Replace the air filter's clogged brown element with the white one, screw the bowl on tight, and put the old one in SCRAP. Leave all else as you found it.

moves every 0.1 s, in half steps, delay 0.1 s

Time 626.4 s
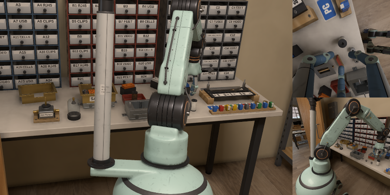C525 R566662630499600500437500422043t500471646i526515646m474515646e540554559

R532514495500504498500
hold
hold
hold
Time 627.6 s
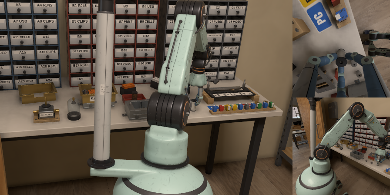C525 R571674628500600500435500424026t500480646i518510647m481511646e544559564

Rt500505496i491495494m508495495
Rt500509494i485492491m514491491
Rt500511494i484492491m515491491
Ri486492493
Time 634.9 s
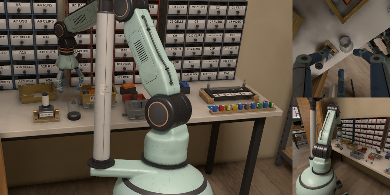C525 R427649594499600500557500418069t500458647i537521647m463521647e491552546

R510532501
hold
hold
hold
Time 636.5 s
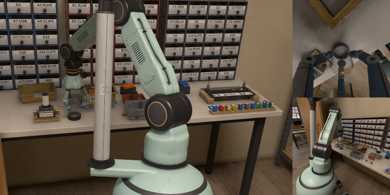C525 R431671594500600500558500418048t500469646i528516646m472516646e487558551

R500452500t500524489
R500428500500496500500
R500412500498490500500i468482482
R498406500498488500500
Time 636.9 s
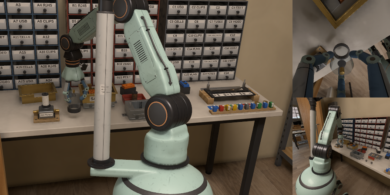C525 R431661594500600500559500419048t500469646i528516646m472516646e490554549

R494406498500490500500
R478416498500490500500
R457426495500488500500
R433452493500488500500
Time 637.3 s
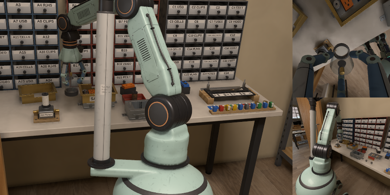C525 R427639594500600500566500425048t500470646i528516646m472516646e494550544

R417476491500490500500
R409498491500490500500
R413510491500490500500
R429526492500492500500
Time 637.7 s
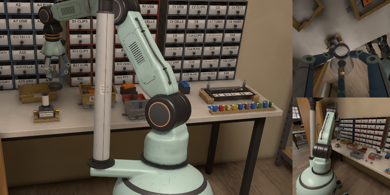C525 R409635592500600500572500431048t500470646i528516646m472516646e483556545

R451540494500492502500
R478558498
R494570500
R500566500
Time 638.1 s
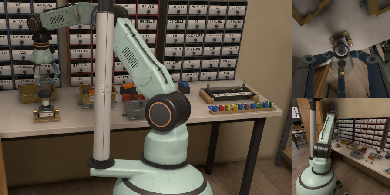C525 R400645591500600500575500434048t500470646i528516646m472516646e474564547

R502550500
R502528500
hold
hold
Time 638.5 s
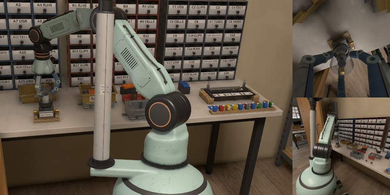C525 R401654591500600500575500434048t500470646i528516646m472516646e472566549

hold
R500506500
R500514500
R500516500500500498500i467483482m532482482
R500512500500504498500
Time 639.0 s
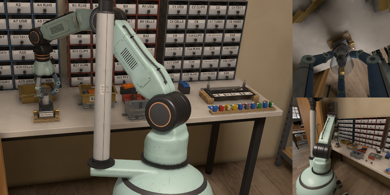C525 R401656591500600500575500434048t500470646i528516646m472516646e472567549

R500506500500524500500
R500502500500548500500
R500502500500576500500
R502502500500598500500
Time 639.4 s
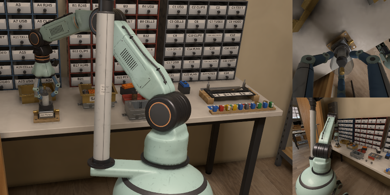C525 R400657591500600500555500417048t500470645i528517646m472517646e472567549

R502502502500608500500
R502502502500610498500
R502502500500610498500
R502502500500610500500
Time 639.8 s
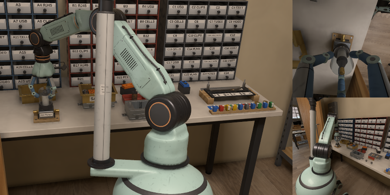C525 R401657591500600500477500403048t500470645i528517646m472517646e472567549

R502502500500610500500
R502502500500608498500
R502502500500610498500
R502502500500608498500
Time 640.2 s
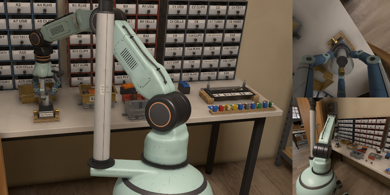C525 R401657591500600500412500452048t500470645i528517646m472517646e472567549

R502502500500608500500
R502502500500610500500
R502502500500612498500
R500502498498610498500
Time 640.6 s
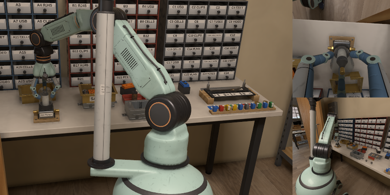C525 R401657591499600500405499532048t500470645i528517646m472517646e472567549

R500502498500610500500
R500502500500608500500
R500502500498610498500
R500502500498610498500
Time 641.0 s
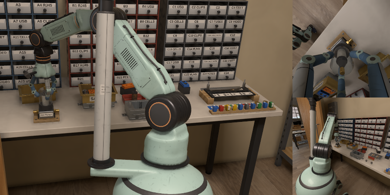C525 R401657590499600500461499592048t500470645i528517646m472517646e472567549

R500502500500608500500
R500502500500610500500
R500502500500610498500
R500502500500612498500
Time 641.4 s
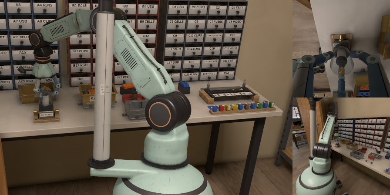C525 R401658590500600500542500591048t500470645i528516646m473517646e472567549

R500502500500610500500
R500502500498608500500
R500502500498610500500
R500502500500608500500t500518493i473488488m525486488
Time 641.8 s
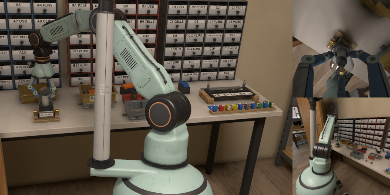C525 R401658591500600500596500530048t500469645i528516646m473517646e472567549

R500502500500588500500t500506498i490496497m509495497
R500502500500562500500t500499500i501500500m499501500
R500502500500532500500t500497500i503501500m498502500
Rt500496500i504502500m496502500
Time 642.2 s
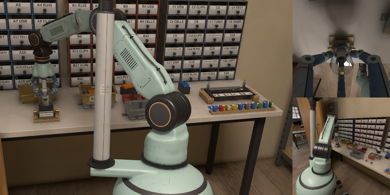C525 R401658591500600501596500472051t500467646i530516646m471517646e472567549

hold
Rm498501500
R500500500500496500500t500498500i501501500m498501500
R502500502500476500500t500498500
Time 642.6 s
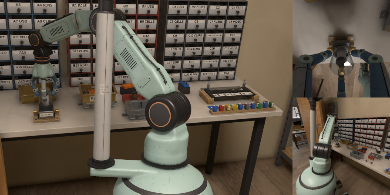C525 R401658591500600500596500471058t500464646i533518646m468519646e472567549

R502500502500452500500t500498501
R502498500498424500500t500498501i500501501
R500498500500402500500
R500500500500392502500
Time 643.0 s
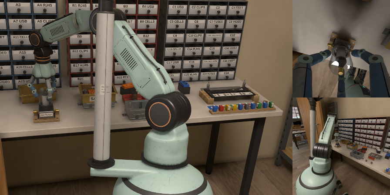C525 R401658591500600500599500516061t500461647i534519646m467520646e472567549

R500500500500392500500m499500501
R500500500500392500500
R500500500500392500500
R500500500500390502500
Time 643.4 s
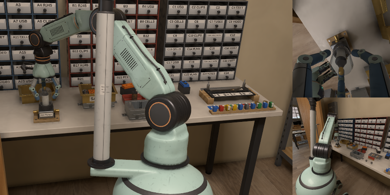C525 R401658591500600500564500577062t500461647i534519647m466520647e472567549

R500500500498392502500
R500500500500390500500
R500500500500392500500
R500498500500392500500
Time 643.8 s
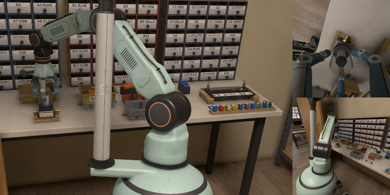C525 R401658591500600500475500597062t500461647i533519647m466520647e472567549

R500498500500392500500
R500500500500392500500
R500500500500392500500
R500500500500392502500
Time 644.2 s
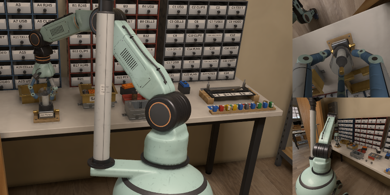C525 R401658591500600500417500556062t500461647i533519647m466520647e472567549

R500500500500394502500t500506500i494497500m506497500
R500500500500414500500t500512500i489494500m511494500
R500500500500442500500t500512500i489493500m511494500
R500500500500492500500t500502499i497498498m504498498
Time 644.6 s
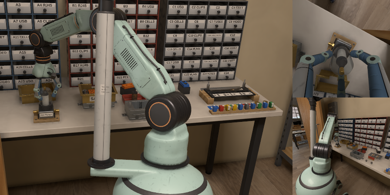C525 R401658591500600500402500479051t500467647i529517648m470517647e472567549

R500500500500538500500t500511496i485490493m516491493
R500502500500574498500t500521490i472484484m528483484
R500500500500598498500t500526488i466481480m533480481
R500500500500606500500i467482481m532481482
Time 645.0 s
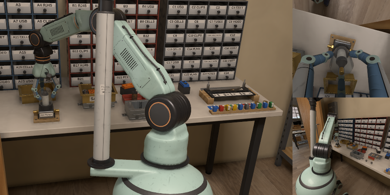C525 R401658591500600500400500504049t500468646i528516647m472517646e472567549

R500498500500610500500
R500498500500612500500i467483482
R500500500500608500500t500524489
R500500500500608500500
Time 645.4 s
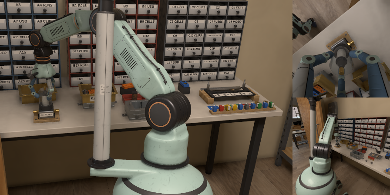C525 R401658591500600500444500583048t500469646i528516646m472517646e472567549

R500498502500608498500
R500500502500610498500
R500500502500610500500
R502500500500608500500
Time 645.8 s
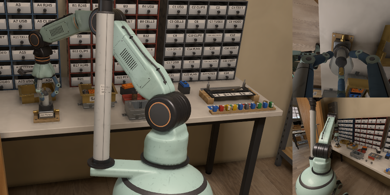C525 R401658591500600500513500599048t500469646i528515646m472517646e472567549

R502500500500610500500
R502500500500610498500
R502500500500610498500
R502500500500608500500i467484482m531480482
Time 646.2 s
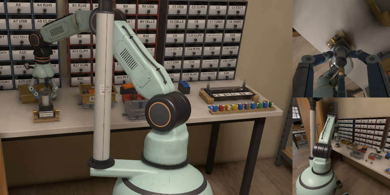C525 R401658591500600500587500548048t500469646i528515646m472517646e472567549

R502500500500606500500t500519492i474488488m524485488
R502500500500586498500t500507498i491496497m509495497
R502500500500562498500t500499500i501500500m500501500
R502500500500534500500t500497500i503501500m498502500
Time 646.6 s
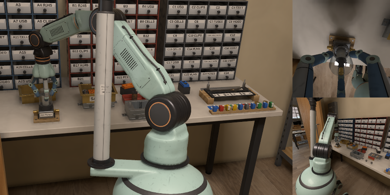C525 R401658591500600500598500480049t500467646i528516646m471516646e472567549

Rt500496500i504503500m496503500
R500500500t500495500i505504500m496503500
R500500500500500500500t500495500i504503500
Rt500498500i502502500m498501500
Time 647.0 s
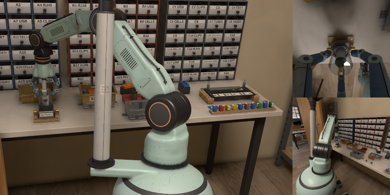C525 R401658591500600500596500471059t500462646i533518646m468519646e472567549

R500500500500496500500
R500500500500476500500
R500500500500452500500
R500500500500426500500
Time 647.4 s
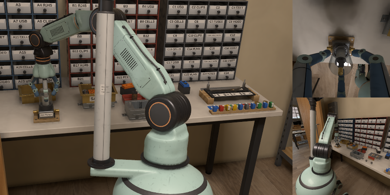C525 R401658591500600500599500483062t500461646i534519646m466520646e472567549

R500500500500402500500
R500500500498394500500
R500500500498392500500
R498500500500390502500
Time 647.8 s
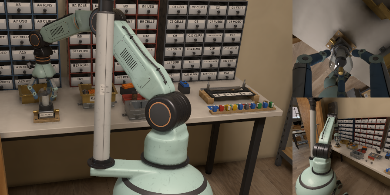C525 R401658591500600500585500553062t500461646i534519646m466520646e472567549

R498500500500390502500
R500498500500390500500
R500500500500392500500
R500500500500394502500
